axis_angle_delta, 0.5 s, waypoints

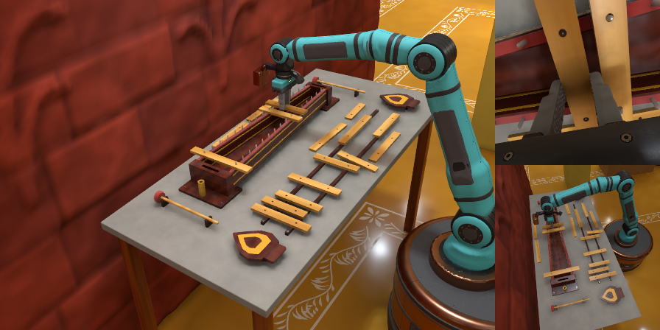R 728 -410 873, 0 1 -100, 50 86 0, 29. Base. Camera 643 1367 1800, 11 -82 -56, -99 -10 -5

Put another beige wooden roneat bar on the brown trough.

position: 0.0 0.0 -1.1; gripper: 0.0
base: 0.0 0.0 0.0
